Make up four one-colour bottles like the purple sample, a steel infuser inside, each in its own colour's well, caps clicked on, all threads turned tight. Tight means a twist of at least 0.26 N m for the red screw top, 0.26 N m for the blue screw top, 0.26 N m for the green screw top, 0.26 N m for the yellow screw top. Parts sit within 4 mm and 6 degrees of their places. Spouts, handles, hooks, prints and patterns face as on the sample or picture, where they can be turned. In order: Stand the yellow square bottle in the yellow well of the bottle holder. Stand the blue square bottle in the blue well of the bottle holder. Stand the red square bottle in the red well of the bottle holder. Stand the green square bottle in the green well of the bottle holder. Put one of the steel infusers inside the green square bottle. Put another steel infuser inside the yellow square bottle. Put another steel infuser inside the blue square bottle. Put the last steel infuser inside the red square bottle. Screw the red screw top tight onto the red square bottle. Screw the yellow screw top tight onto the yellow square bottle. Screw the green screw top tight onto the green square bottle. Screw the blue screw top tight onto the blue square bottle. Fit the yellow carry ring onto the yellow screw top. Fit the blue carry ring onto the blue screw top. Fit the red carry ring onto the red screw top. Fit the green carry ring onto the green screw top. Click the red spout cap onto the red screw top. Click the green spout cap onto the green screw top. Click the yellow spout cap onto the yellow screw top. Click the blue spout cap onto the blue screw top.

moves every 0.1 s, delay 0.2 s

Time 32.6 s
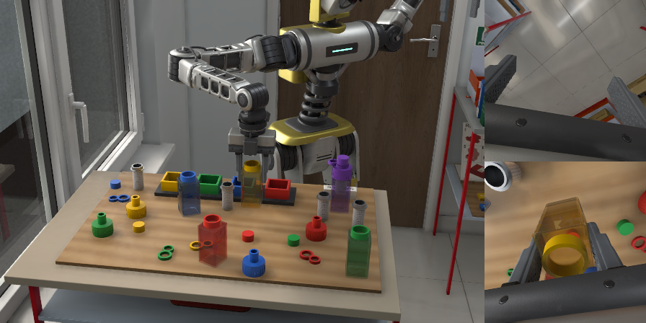C525 R504673607500600500599500487050e459619663 L657600723500600500587500549110e654567791

R467478531
R464489534
R463495535
R462497536e486522540
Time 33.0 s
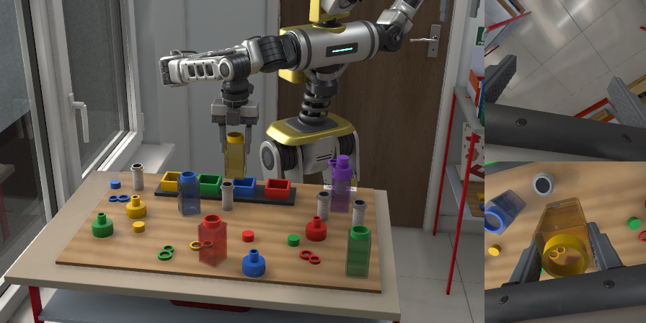C525 R494661616500600499599499486050e452625672 L657600723500600500587500549110e654567791

R461497536e488512541
R461497536e489506545
R461497536e491500547
R462498536e493493550
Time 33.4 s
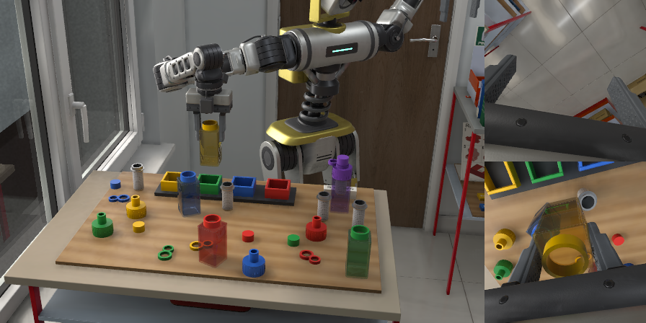C525 R475659633501600499599499486050e446634689 L657600723500600500587500549110e654567791

R463501535e496488552
R466509532e500484551
R470519528e504479547
R478530519e505483536 Le500499500
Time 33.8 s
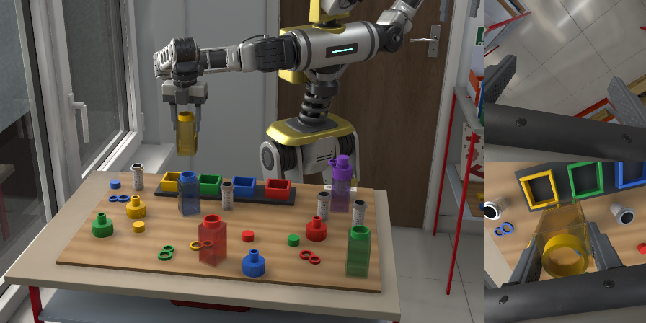C525 R459659648500600500599500486050e443632710 L657600723500600500587500549110e654567791

R487538512
R495534505
R499524501
R500514500
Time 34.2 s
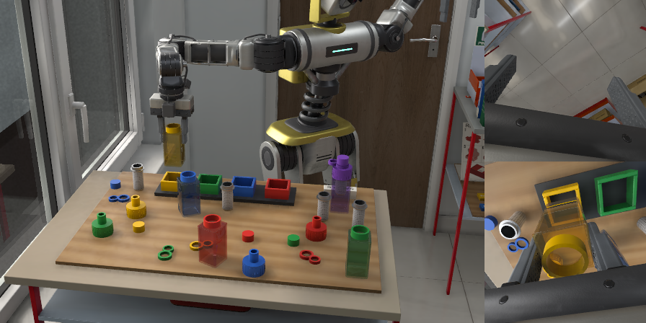C525 R451672655500600500599500486050e444626726 L657600723500600500587500549110e654567791

R500506500
hold
hold
hold
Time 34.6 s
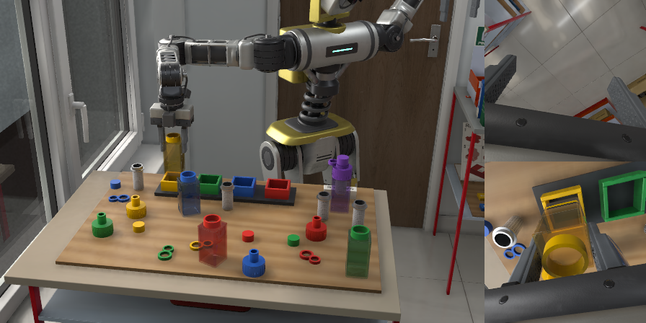C525 R450678655500600500599500486050e444627727 L657600723500600500587500549110e654567791

R500505500
R500511500
R500514499e500504499
R500514500e500505500
R500514500e501506500
